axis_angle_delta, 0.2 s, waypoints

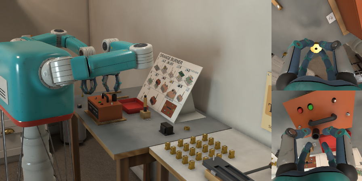R 381 -68 148, -2 -1 -100, 94 33 -2, 41, tips 0 -27 122, 26 0 122, 0 27 123, -27 0 122. L 362 142 81, 0 0 -100, 0 -100 0, 19, tips 0 15 123, 17 0 122, 0 -17 123, -15 0 122. Base. Camera -453 -1443 638, 55 78 -30, 81 -58 0

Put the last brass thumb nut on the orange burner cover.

right position: 4.0 -7.4 1.6; rotation: 0.00 -0.01 -1.00 30.5; gripper: 4.5; thumb: 0.0 -0.2 0.1; index: 0.3 0.0 0.1; middle: 0.0 0.3 0.0; ring: -0.3 0.0 0.1
left position: 1.0 -7.9 3.5; rotation: 0.03 0.03 1.00 6.6; gripper: 0.5; thumb: 0.1 -1.4 -0.7; index: -2.4 -0.1 -1.4; middle: 0.4 2.2 -1.2; ring: 1.9 -0.1 -1.1
base: 0.0 0.0 0.1
